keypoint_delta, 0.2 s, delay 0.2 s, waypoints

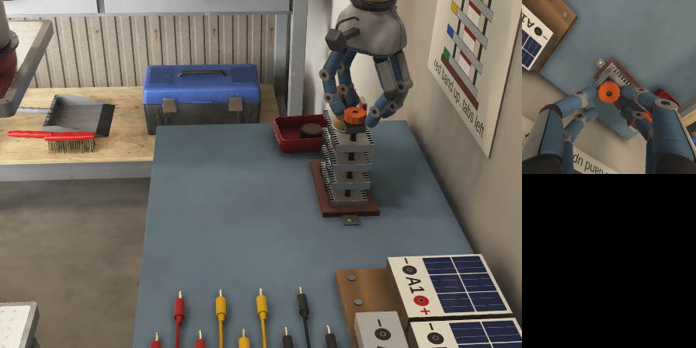R 149 451 877, 0 100 0, -77 0 64, 35, tips 18 -25 147, 18 25 146, -18 25 147, -18 -25 147. Camera 1455, 1 54 84, 100 -1 0

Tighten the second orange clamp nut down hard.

R497500502503500513498500488t500500500i500500500m500499500r500500500
